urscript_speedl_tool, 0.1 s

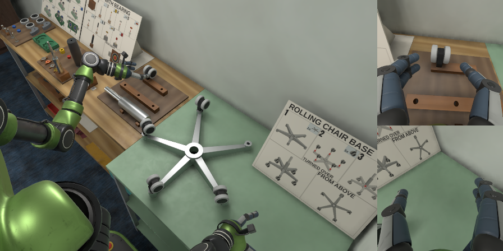R 202 889 282, 81 57 12, 15 0 -99, 126, tips 0 -75 146, 12 74 147, -12 74 147. L -237 925 1056, 57 55 61, 73 0 -68, 80, tips 0 49 146, 12 -48 146, -12 -48 146. Base. Camera 1033, -1 78 62, 100 1 0

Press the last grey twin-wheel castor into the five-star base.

speedl(in_tool([0.000, 0.000, 0.000, 0.00, 0.00, 0.00]), a=5) # right
rq_move(0) # right
set_thumb([0.000, 0.000, 0.000]) # right
set_index([0.000, 0.000, 0.000]) # right
set_middle([0.000, 0.000, 0.000]) # right
speedl(in_tool([-0.003, -0.001, 0.033, -0.04, -0.01, 0.04]), a=5) # left
rq_move(96) # left
set_thumb([0.000, -0.023, 0.005]) # left
set_index([0.000, 0.022, 0.000]) # left
set_middle([0.000, 0.024, 0.000]) # left
set_base([0.000, 0.000, 0.00])
